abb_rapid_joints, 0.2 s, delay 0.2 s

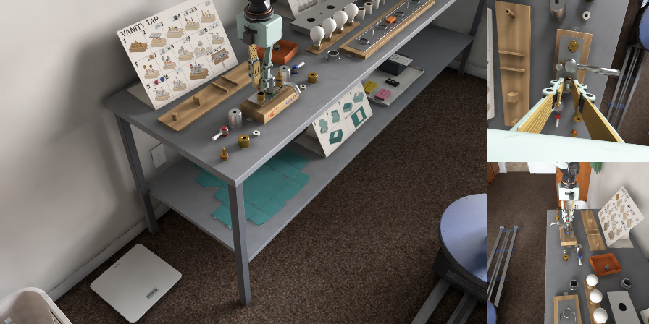R joints -31 54 74 0 52 -59, 847 491 929, 0 0 -100, -100 0 0, 23. Torso joints 151. Base. Camera -37 1519 1842, 50 -52 -69, -75 -66 -5
MoveAbsJ [-31.0,54.3,73.8,0.0,51.6,-58.8], vmax, fine, tool0;
g_MoveTo 23.3;
Set_torso [151.4];
Set_base [0.0,0.0,0.0];

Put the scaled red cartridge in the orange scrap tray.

MoveAbsJ [-28.6,50.8,70.9,0.0,58.3,-61.2], vmax, fine, tool0;
g_MoveTo 17.7;
Set_base [0.0,0.1,0.0];
